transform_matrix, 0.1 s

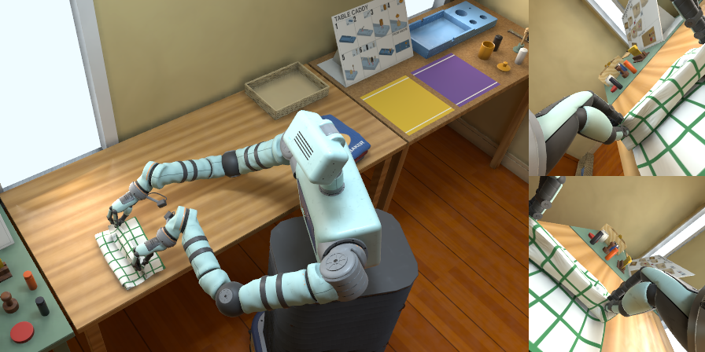R 663 -215 55, 31 12 -94, 88 35 34, 0, tips 12 31 106, 17 43 106, 3 41 106. L 600 -48 52, 30 12 -95, -89 -34 -32, 1, tips 13 -30 105, 18 -43 106, 4 -43 106. Base. Camera 500 943 1491, -17 -66 -73, -98 19 6
right matrix: -0.368 0.876 0.313 0.663 0.930 0.346 0.124 -0.215 0.000 0.337 -0.942 0.055; gripper: 0.000; thumb: 0.012 0.031 0.106; index: 0.017 0.043 0.106; middle: 0.003 0.041 0.106
left matrix: 0.356 -0.885 0.299 0.600 -0.934 -0.336 0.117 -0.048 -0.003 -0.322 -0.947 0.052; gripper: 0.001; thumb: 0.013 -0.030 0.105; index: 0.018 -0.043 0.106; middle: 0.004 -0.043 0.106
base: 0.000 0.000 0.000

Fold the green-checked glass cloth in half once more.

right matrix: -0.368 0.860 0.355 0.662 0.930 0.341 0.137 -0.216 -0.003 0.380 -0.925 0.048; thumb: 0.014 0.051 0.098; index: 0.016 0.032 0.101; middle: 0.004 0.035 0.103
left matrix: 0.356 -0.870 0.341 0.599 -0.934 -0.332 0.130 -0.049 0.000 -0.365 -0.931 0.047; gripper: 0.000; thumb: 0.014 -0.045 0.099; index: 0.017 -0.033 0.102; middle: 0.004 -0.038 0.103
